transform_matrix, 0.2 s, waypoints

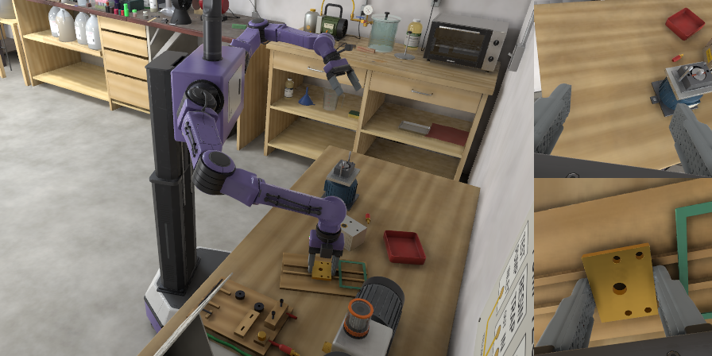R 502 -436 30, 0 -1 -100, 100 7 0, 56. L 524 262 333, 57 -51 -64, -66 -75 0, 94. Base. Camera 451 -1417 934, -11 84 -53, 98 17 6
right matrix: -0.065 0.998 -0.001 0.502 0.998 0.065 -0.010 -0.436 -0.010 -0.001 -1.000 0.030; gripper: 0.056
left matrix: 0.486 -0.658 0.575 0.524 -0.422 -0.753 -0.506 0.262 0.766 0.003 -0.643 0.333; gripper: 0.094
base: 0.000 0.000 0.000

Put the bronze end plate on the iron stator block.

right matrix: -0.064 0.998 -0.002 0.502 0.998 0.064 0.001 -0.436 0.001 -0.002 -1.000 0.029; gripper: 0.046
left matrix: 0.486 -0.658 0.575 0.524 -0.422 -0.753 -0.505 0.262 0.765 0.002 -0.644 0.333
base: 0.001 0.000 -0.001
